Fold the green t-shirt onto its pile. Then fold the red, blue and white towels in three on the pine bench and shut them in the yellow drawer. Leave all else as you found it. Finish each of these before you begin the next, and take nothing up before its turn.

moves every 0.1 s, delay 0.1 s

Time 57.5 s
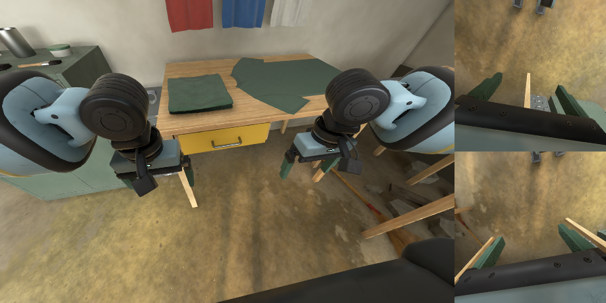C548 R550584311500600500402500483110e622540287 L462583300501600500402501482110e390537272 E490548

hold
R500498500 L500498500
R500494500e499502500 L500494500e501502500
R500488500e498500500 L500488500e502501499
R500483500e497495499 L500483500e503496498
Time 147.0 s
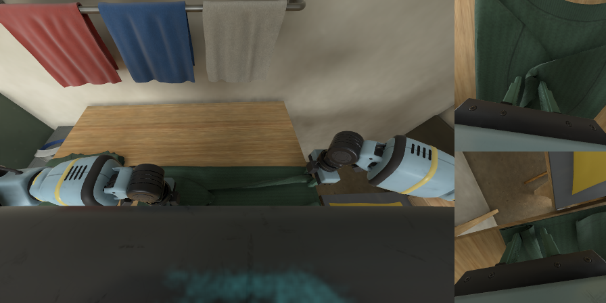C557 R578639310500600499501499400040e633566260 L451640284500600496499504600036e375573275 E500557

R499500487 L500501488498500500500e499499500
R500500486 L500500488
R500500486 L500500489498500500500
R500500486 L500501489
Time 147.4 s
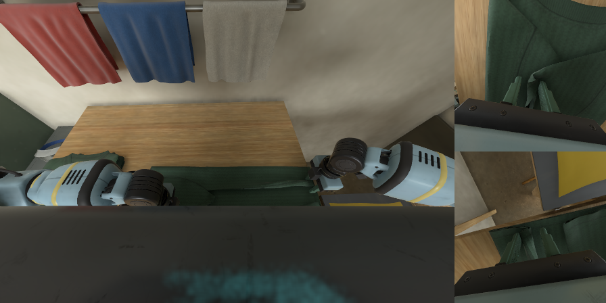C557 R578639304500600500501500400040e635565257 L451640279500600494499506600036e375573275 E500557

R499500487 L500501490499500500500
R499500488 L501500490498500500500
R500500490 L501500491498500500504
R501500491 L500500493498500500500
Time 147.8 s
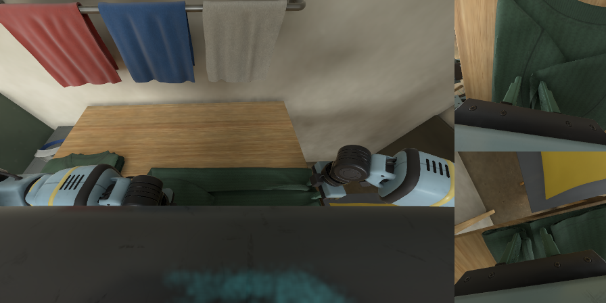C557 R578639299500600500501500400040e637563254 L451640274500600491499509600036e375574274 E500557

R500500492 L500500495497500500500
R500497494 L500497495496500500500
R500493495 L501493496496500500500
R500488496 L501489496495500500500
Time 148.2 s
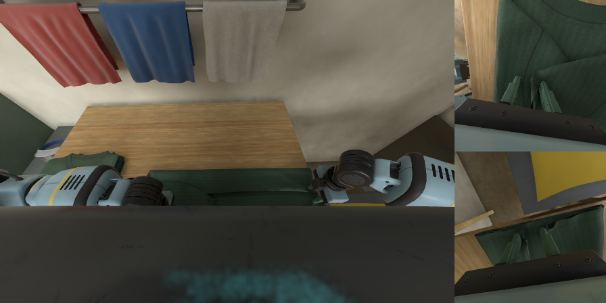C557 R578638295500600500501500400040e638563252 L452640272500599487499513599040e375574274 E500557

R500485496 L502486497495500500500
R500483496 L502483497495500500500
R500482497 L502482498495500500500
R500485498 L501486498496500500500
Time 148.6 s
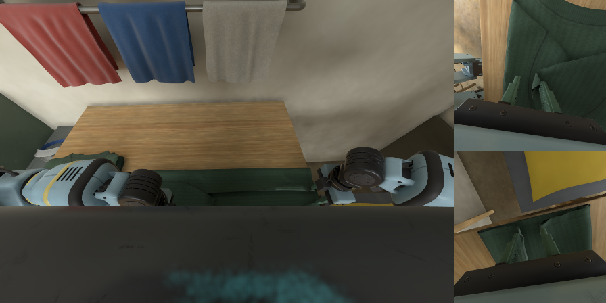C557 R578632294500600500501500400040e639560251 L452634270500598481499519598040e375572275 E500557

R500489499 L501490499497500500500
R500494500 L501495499
R500498500 L501498500
hold
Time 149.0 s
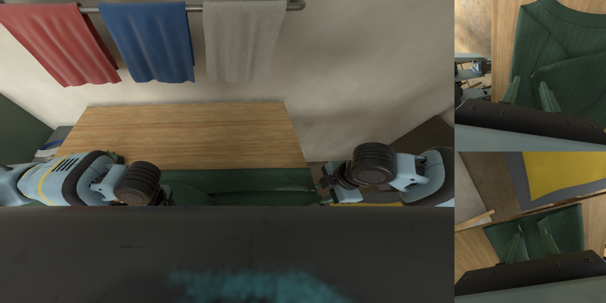C557 R578627293500600500501500400040e640558250 L453629270500597476499524597040e376570277 E500557

hold
B500500499
B499498493
B497495481
B494491467
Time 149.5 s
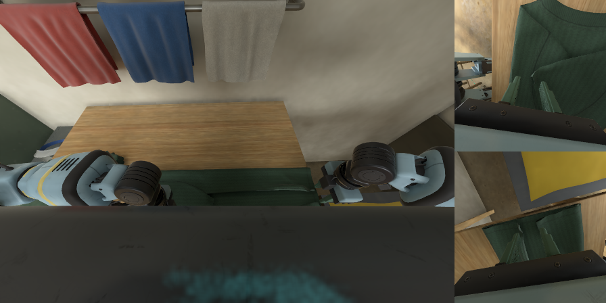C557 R578627293500600499501499400040e640558250 L453629270500597476499524597040e376570277 E500557

B491488455
B489486444
L500500499 B488484435
B487482429
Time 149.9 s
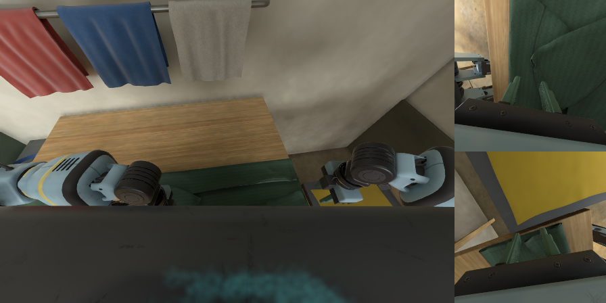C557 R578627293500600499501499400040e639558250 L453629270500597476499524597040e376570277 E500557

B486481426
B486481425
B486481426
B487483430
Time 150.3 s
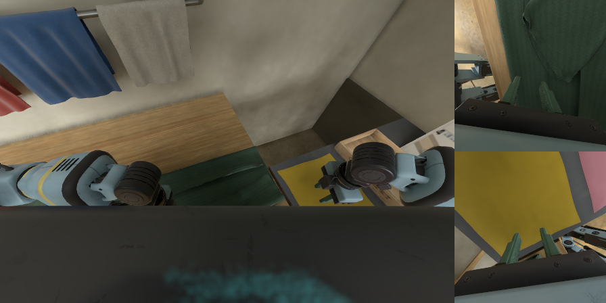C557 R578627293500600500501500400040e639558250 L453629269500597476499524597040e375570277 E500557

B488484437
B490486446
B492489457
B494492469
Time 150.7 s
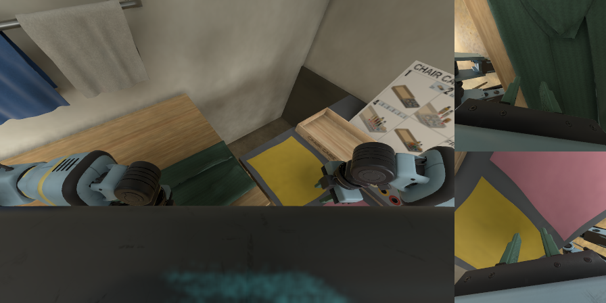C557 R578627293500600500501500400040e639558250 L453629270500597476499524597040e375570277 E500557

B497496482
hold
hold
hold
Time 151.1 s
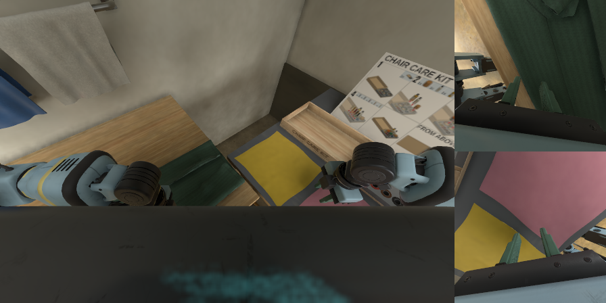C557 R578627293500600500501500400040e639558250 L453629270500597476498524597040e375570277 E500557

hold
hold
R496500501500501500504 L501500505500501500504
R490500502500503500500 L503500511501503500500
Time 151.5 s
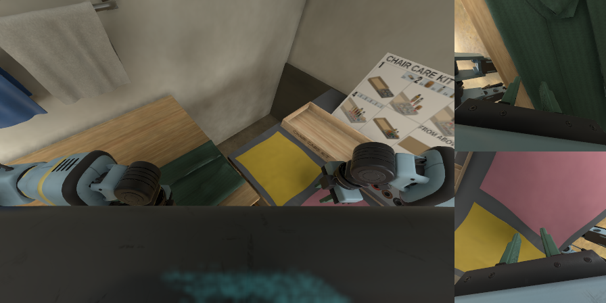C557 R578627293500600500501500400040e639558250 L453629270500597476499524597040e375570277 E500557

R481499504500506500500 L505499520502506499500
R473499506500508500500 L508499529502508499500
R464499508500511500500 L510499539503511499500
R459499510500513500500 L512499545504513498500
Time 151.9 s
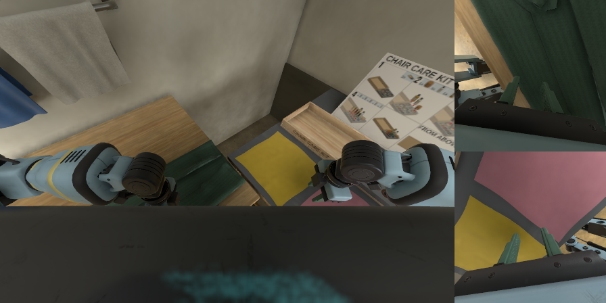C557 R570627294500600499493499400044e636563256 L455629278499598478506522597044e379570281 E500557

R457499510500514500500 L513499547504514498500
R457499509500515500500 L513499546505515498500
R459499508500515500500 L512499544505515498500e518492517
R460499508500514500500 L512499543505514498500e517492516
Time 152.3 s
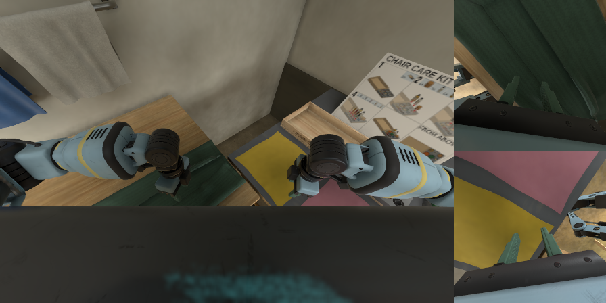C557 R553627298500600499473499404044e624573271 L460628297498599484527516595044e386568288 E500557

R462500508500514500500e467514526 L512499542505514498500e517494514
R463500508501515500500e467512524 L512500541505515498500e517495513
R464499508501515500500 L511500539505515498500
R466500506500514500500 L511500537504514498500
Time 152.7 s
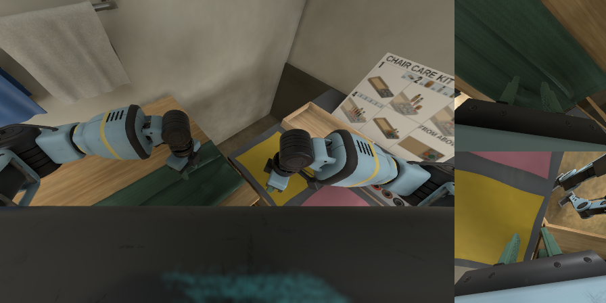C557 R536626302500600500452500412044e609580282 L465628315498600491548509587044e394565295 E500557

R467500506500514500500 L512499536504514498500
R469500507500514500500 L511499534505514498500
R470501506500513501500e473498515 L510501533504513498500
R471503506501512501500e476494515 L510503532503512499500
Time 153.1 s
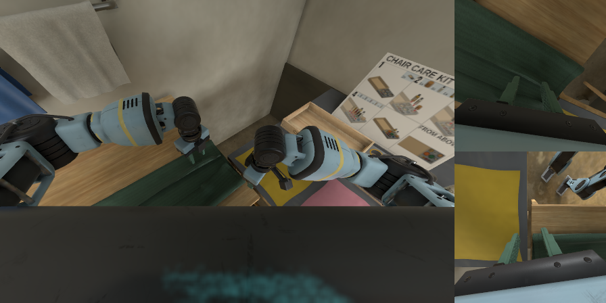C557 R522626305500600500435500424044e595585289 L470628330499600497565503576044e401564299 E500557

R474507506501510500500 L510507530502510500500
R476512505500508500500 L509512527501508500500
R481513504500507500500 L507513522500507500500
R485512503500506500500 L506511517501506500500
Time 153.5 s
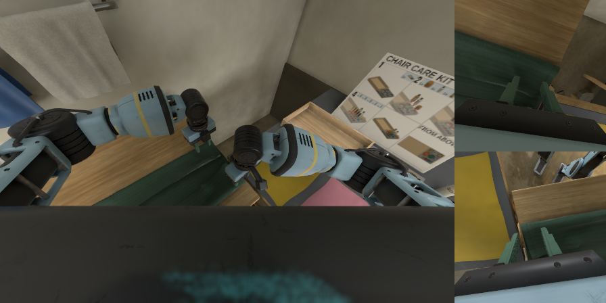C557 R510629307500600500424500435044e584585293 L474631343500600500576501565044e410564302 E500557

R490508502500504500500 L505508511501504499500
R494505501500502501500 L503505507
L501502503500501500500
hold
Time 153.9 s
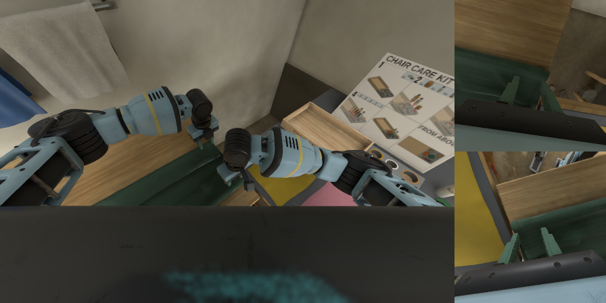C557 R505633308500600500420500441044e580587293 L476635349500600500580500560044e415566303 E500557

hold
hold
hold
R500504500 L500503500
R500507499 L499507499
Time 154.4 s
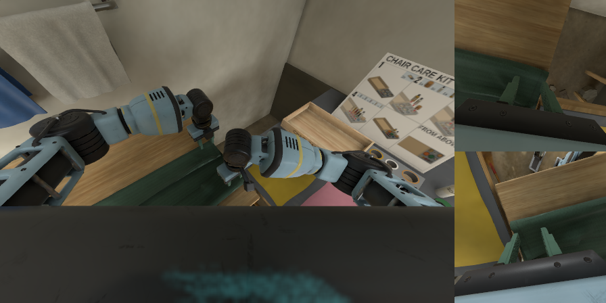C557 R505633309500600500420500441044e580587293 L476635349500600500581500559044e415566304 E500557

R500511499 L499511498
R500512500 L499511498
R500511499 L499511498
R500508499 L499509498
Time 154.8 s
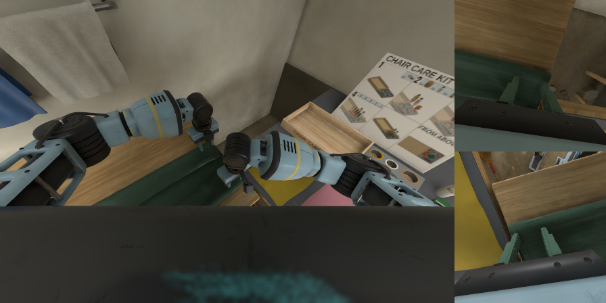C557 R505638308500600500420500441044e580589292 L476639348500600500581500559044e415567303 E500557

R500505500501500499500
hold
R500500500500500500500
R500500500 L500501500
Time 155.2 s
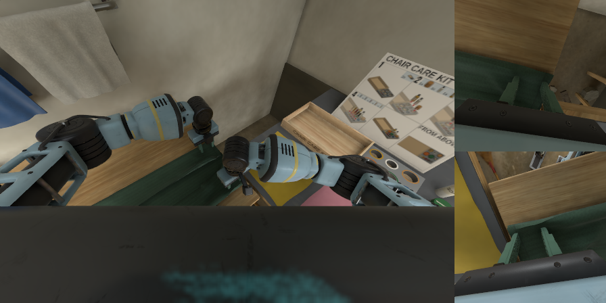C557 R505640308500600501420501441044e580590292 L475641348500600500581500559044e415569303 E500557

hold
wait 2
R499500500
hold
hold
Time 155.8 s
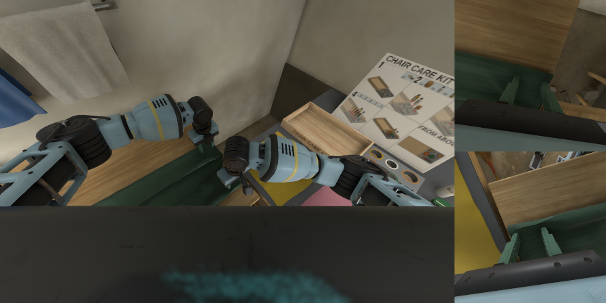C557 R505640308500600500420500441044e580590291 L475641348500600500581500559044e415569303 E500557

hold
R500501500
R500502500 L500502500
R500503500 L500503500
R500503500 L500504500
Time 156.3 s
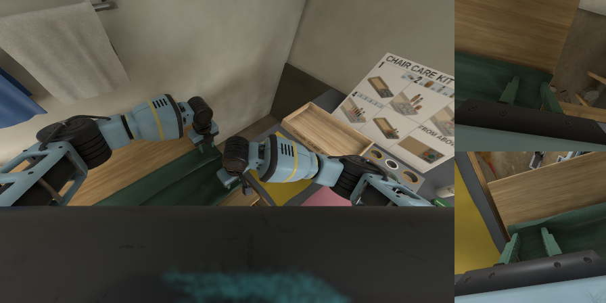C557 R505640308500600500420500441044e579590291 L475642348500600500581500559044e415569303 E500557

R500503500 L500504500
R500503500 L500503500500499500500
hold
L500504499500500500500
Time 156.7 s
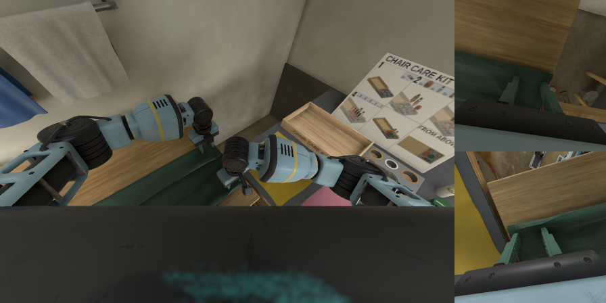C557 R505641308500600500419500441044e579590292 L475642348500600500580500560044e415569303 E500557

R500503500500500500490 L500504499500500500490
R500503500500500500490 L500503500500500500490
hold
R500502500500500500504 L499503500499500500504
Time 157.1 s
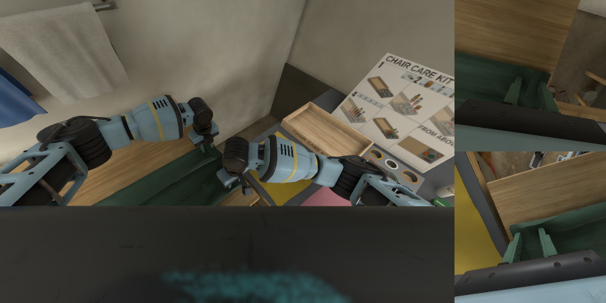C557 R505641308500600501419501441035e579590292 L476642348500600501580499560034e415569303 E500557

R500502500500500500496 L499503499499500500497
R500503500500500500490
L499504500
R500503500499500500503
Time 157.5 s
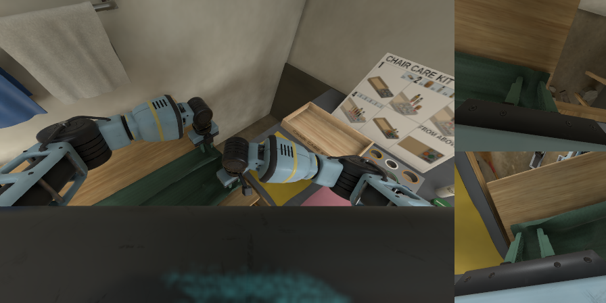C557 R505641308500600501420501441029e579590292 L475642348500600501580499560031e415569302 E500557

R500503500499500500497 L499503500500500500493
hold
L499504499
hold
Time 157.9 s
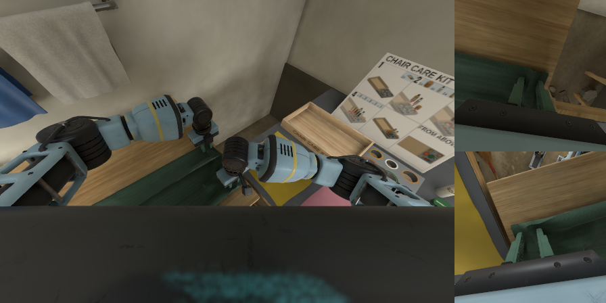C557 R505641308500600500419500441027e579590292 L475642348501600501580499559025e415569302 E500557

R501502500500500500493 L499504500499500501495
hold
R501503501
L499503499
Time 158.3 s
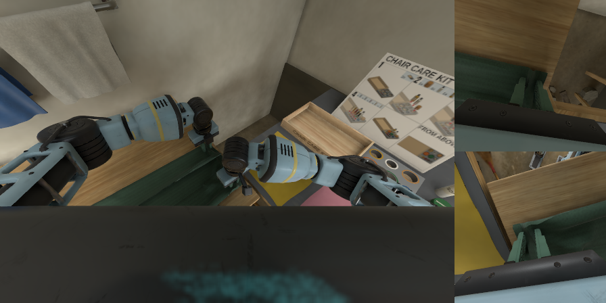C557 R505640308500600500420500441020e579590292 L475642348500600501580500559021e415569303 E500557

R500503500500500500496 L499503499500500500495
L500504500
hold
hold
R500503500500500500492 L499504500499500500493
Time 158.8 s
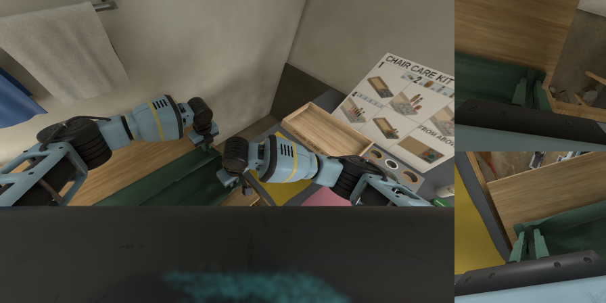C557 R505641308500600501420501441017e579590292 L476642348500600501580499559016e415569303 E500557

R500503500500500500492
L499504499499500500494
R501503501 L500503499500500500494
R501503501499500500495
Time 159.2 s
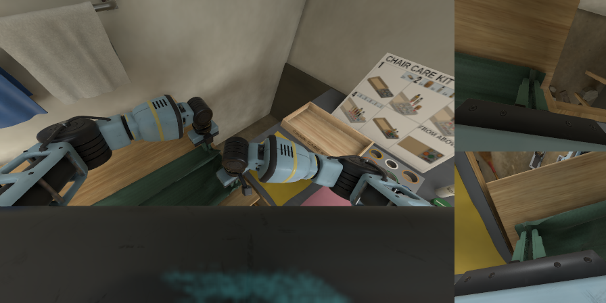C557 R505640308500600501420501441010e579590292 L475642348500600500581499559008e415569303 E500557

R501503501500500500495 L500504500
hold
hold
hold
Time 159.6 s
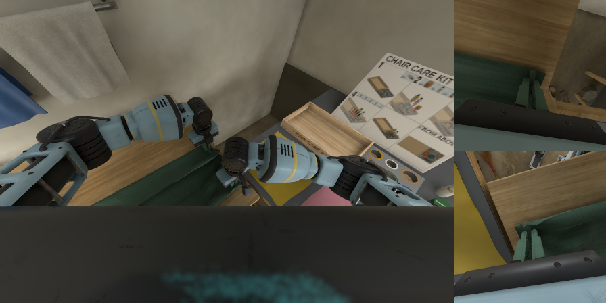C557 R505640308500600501420501440007e579590292 L475642348500600501581499559008e415569303 E500557

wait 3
R500501500 L499501499
R500498500 L499498499
R498492499500501499500 L497493498500500499500
R496486497501501498500 L496486497
R493482495501500498500 L494482495501499498500
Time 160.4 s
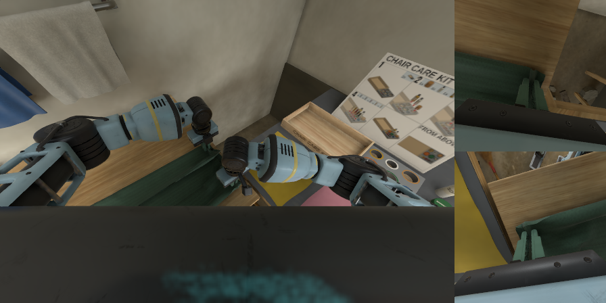C557 R505639308501600501419501441007e579590292 L475641347501600501581499559008e413569302 E500557

R492480494501500498500 L492480494501499498500
R490480493501500498500e488488511 L490481493501500498500
R489481493501500498500e488481515 L489482492
R488483492501500498500e486479515 L488483491501500498500
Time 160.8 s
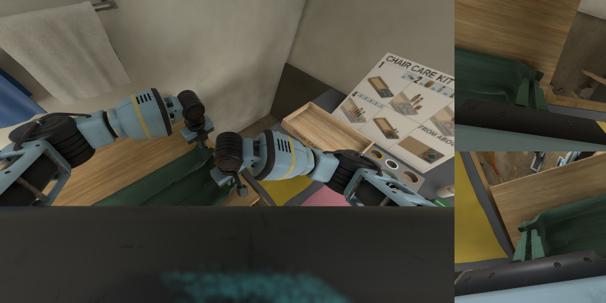C557 R501631306504600503419505441007e574586295 L472632345504600503580495560008e406565301 E500557

R487484491501501497500e484479514 L487483490501500497500
R486484489502500497500e480478514 L485484489501500497500
R484484488502500497500e478477513 L484485488502500497500
R482485487502500497500e474473512 L482485486502500496500
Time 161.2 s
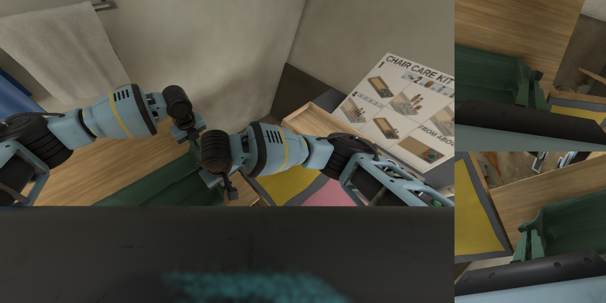C557 R496623302508600505420509441007e567577301 L466625341507600505580491559008e397562297 E500557

R480486486502500496500e470469512 L480485485502500496500
R478487484502500496500e467467510 L478487484502500496500
R477487483502500496500e465468507 L477488483502500497500
R478488484502500497500e467470503 L478489483502500497500
